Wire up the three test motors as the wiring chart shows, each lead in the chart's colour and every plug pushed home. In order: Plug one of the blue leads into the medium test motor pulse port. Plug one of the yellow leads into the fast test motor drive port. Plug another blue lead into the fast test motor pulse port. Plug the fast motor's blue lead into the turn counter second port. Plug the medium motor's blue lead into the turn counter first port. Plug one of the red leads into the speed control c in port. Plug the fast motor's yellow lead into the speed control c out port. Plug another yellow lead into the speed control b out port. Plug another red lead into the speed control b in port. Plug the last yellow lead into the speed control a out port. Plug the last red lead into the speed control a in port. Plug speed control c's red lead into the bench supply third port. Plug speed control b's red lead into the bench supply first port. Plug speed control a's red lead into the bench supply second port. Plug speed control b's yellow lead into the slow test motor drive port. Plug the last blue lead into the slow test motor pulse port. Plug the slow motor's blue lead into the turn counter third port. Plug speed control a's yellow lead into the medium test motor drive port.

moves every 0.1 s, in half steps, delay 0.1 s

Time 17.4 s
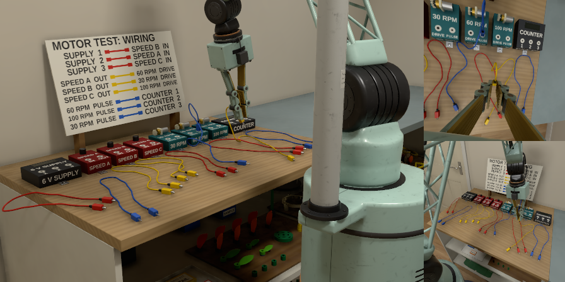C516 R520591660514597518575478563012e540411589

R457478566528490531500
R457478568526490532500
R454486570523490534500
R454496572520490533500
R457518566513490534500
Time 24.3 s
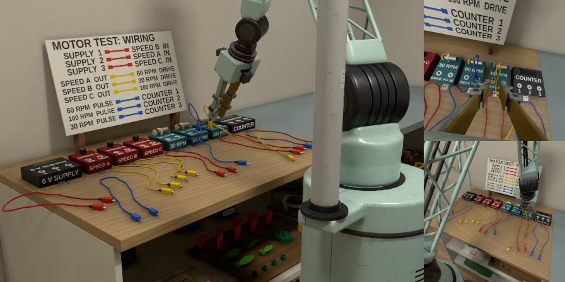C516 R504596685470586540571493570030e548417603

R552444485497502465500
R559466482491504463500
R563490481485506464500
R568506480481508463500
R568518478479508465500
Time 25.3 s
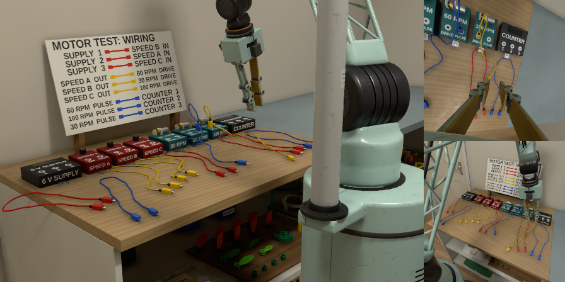C516 R535588675523596518565471571030e546413595

R559524482471512473500
R557524482471512473500
R555526483471512475500
R555526483468512479500
R555524483467514481500
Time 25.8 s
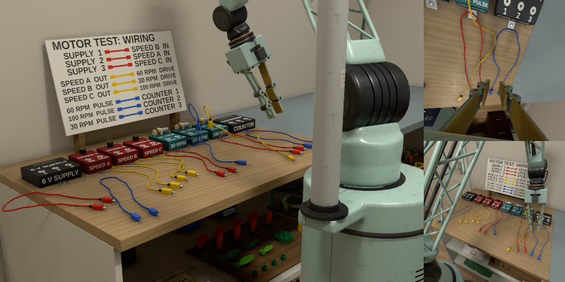C516 R551593670544589491566475571030e542424611

R553524483467514481500
R550524484467514483500
R547526483466514485500
R541530482466514487500
R530534482464512486500
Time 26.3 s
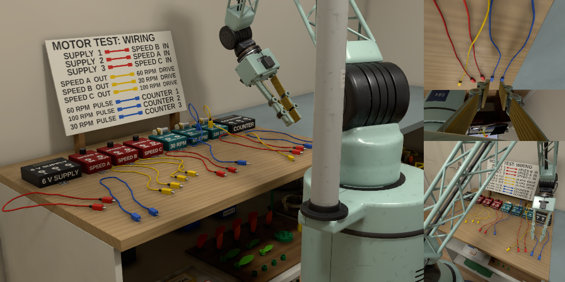C516 R564599666552575460572486568030e542441632

R522538482466510489500
R514540485467508491500
R511530488475506493500
R508522493483504494500
R503510495
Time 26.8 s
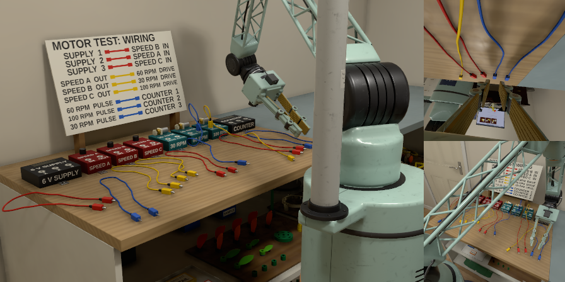C516 R570608662553556437577499564030e543463651

hold
R500500498500500500500
hold
hold
R501506496
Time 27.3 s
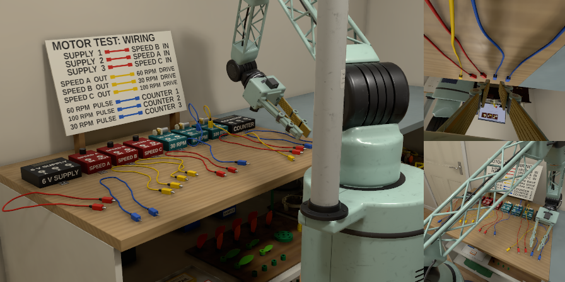C516 R570609661553553434578500563030e543467653

R506512493
R509522488
R511526486
R509524488
R508516490
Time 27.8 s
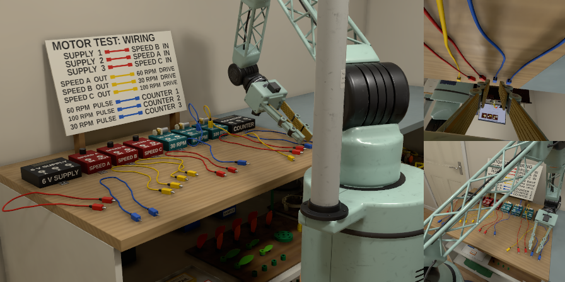C516 R572614659554553434578500563030e543469654

R505510495
R502504498
hold
hold
R500500500500500500470
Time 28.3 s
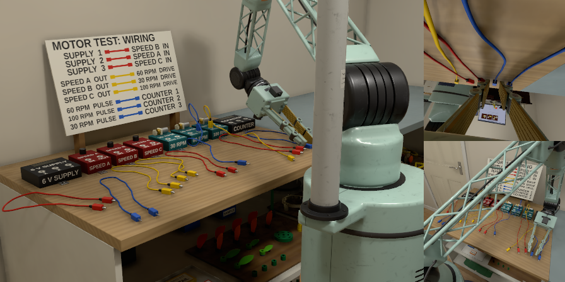C516 R573616658554553434578500563030e544470655

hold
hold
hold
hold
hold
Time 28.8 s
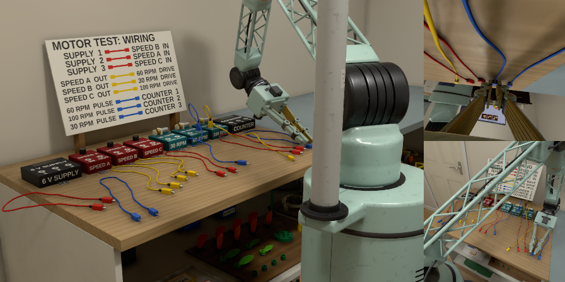C516 R573616658554553434578500563012e544470655

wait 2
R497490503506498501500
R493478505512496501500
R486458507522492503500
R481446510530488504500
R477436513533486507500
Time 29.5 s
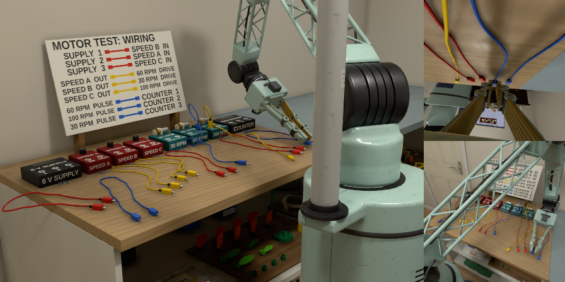C516 R572612659555558440576496565012e543462650

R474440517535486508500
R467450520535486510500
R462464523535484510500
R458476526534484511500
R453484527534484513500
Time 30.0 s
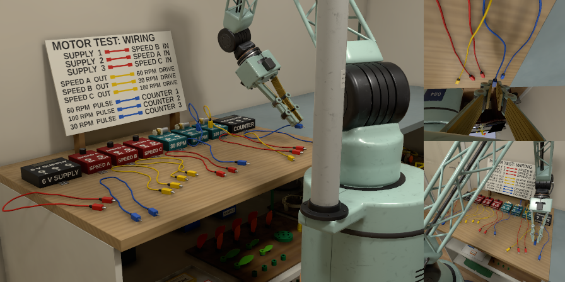C516 R564598663556577469567479571012e540436626

R449484528533484517500
R447484529533486519500
R446482531532486523500
R446484531529488525500
R446482531529488527500
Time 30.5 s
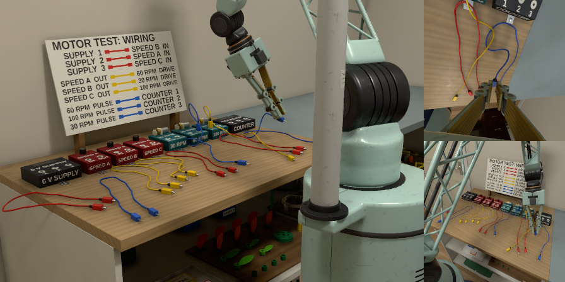C516 R551594671547588501561467572012e540423608

R444484533529490529500
R442482533526490530500
R441482534526490532500
R442480533523492534500
R439480534523492536500
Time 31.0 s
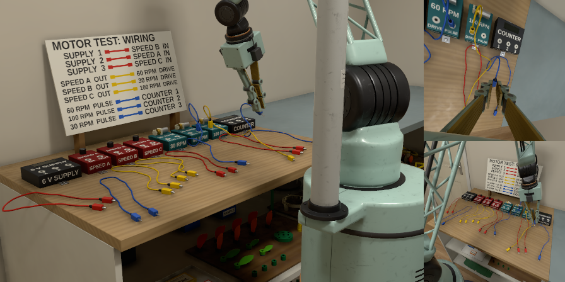C516 R535589679524594526563465569012e544414595

R439482536519492537500
R437484538516492538500
R437494536512492539500
R437506538510494541500
R443526539505496542500
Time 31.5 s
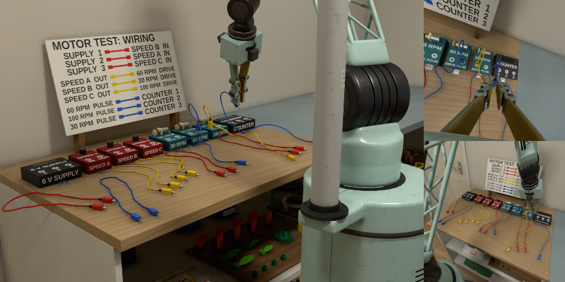C516 R519585687493591541569475568012e550410592

R452546535500496539500
R468560526495496534500
R484562519493498525500
R496550511495500515500
R501532504496500507500
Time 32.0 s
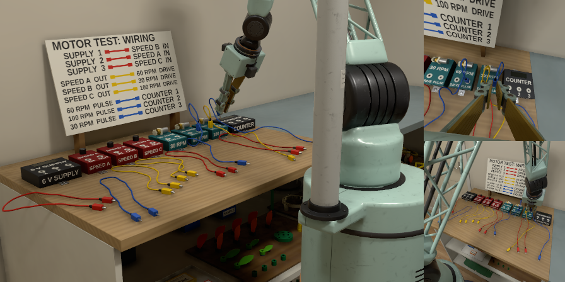C516 R507596695466585540572496570012e552420608

R502514500
hold
R502502500498500500500
hold
hold
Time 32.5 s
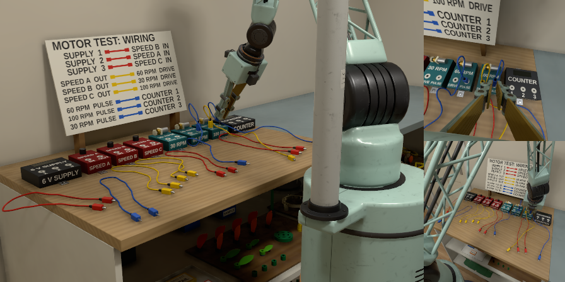C516 R507600695463585538571500570012e553423613

R500502500501500504500
R500502500504500511500
R502504498508498520500
R502504498513498525500
R504506499518498529500
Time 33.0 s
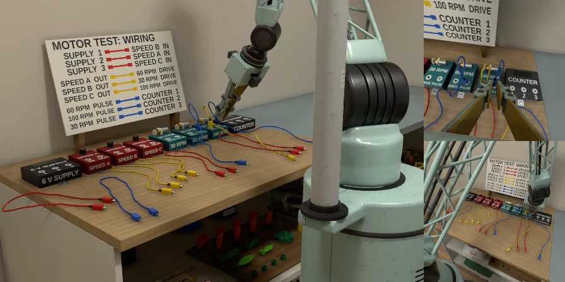C516 R507601695457582539571503570012e555424615

R504506499523500527500
R506504499526502522500
R506504499527502516500
R504504499523502509500
R502504498515502505500
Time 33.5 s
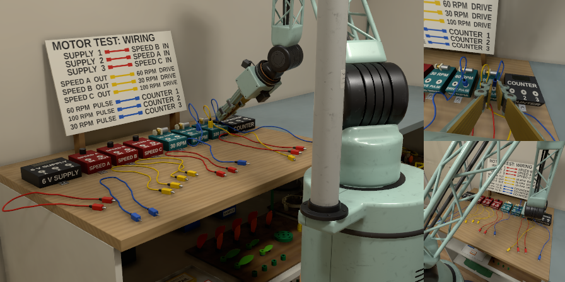C516 R508602695443563554571503571012e560433628

R500502498508502502500
hold
hold
hold
hold
hold
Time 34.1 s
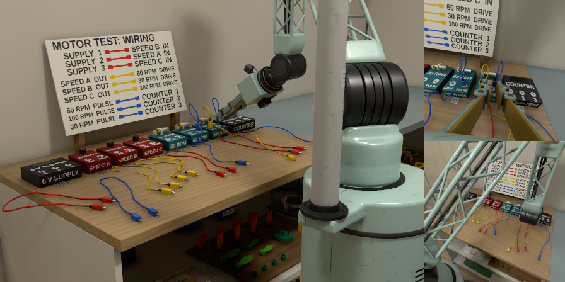C516 R509602694443557559572500570012e559437632

R500500498498500500500
hold
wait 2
R498502500
R498508500
R498524500
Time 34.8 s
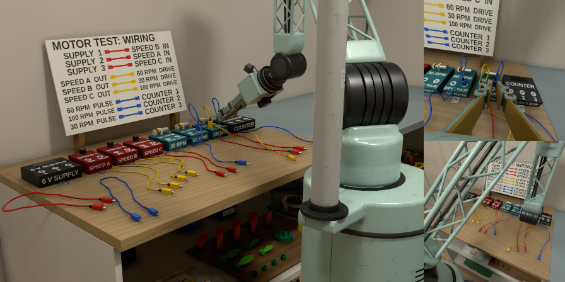C516 R509602694443558558572500570012e559436631

R500536500
R500530500
R502516498498500498500
hold
hold
